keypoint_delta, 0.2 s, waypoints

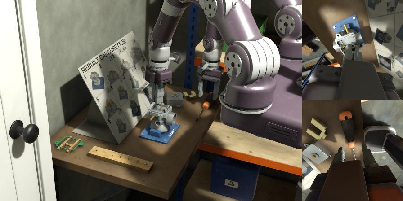R 250 789 1499, 0 100 -1, 91 0 -41, 50. L 43 718 1322, 0 100 -1, -55 0 83, 8. Base. Camera 852, 1 48 88, 100 -3 0

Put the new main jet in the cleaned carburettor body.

R500500500500501501500500501 L500503501513500498488500498 B500500500
